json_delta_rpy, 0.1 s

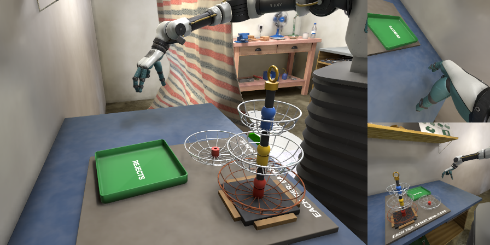R 420 -630 1024, 0 1 -100, 100 0 0, 96, tips 15 -12 123, 23 106 124, 6 106 125, -10 40 66, -21 39 60. Base. Camera 971 178 1290, -61 -69 -40, -74 67 -2

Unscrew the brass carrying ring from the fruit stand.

{"arm": {"position": {"x": 1.4, "y": 0.2, "z": -0.1}}, "base": {"forward": 0.4, "left": -5.2, "turn_left": 1.1}}
